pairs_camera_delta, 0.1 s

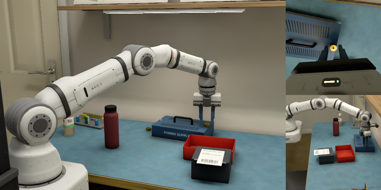R 268 112 1471, 3 97 25, 98 2 -20, 34. Base. Camera 546, -2 -97 -24

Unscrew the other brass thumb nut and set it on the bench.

position x=+0 y=+6 z=+1 rotation rx=+0.0 ry=-0.2 rz=+0.0
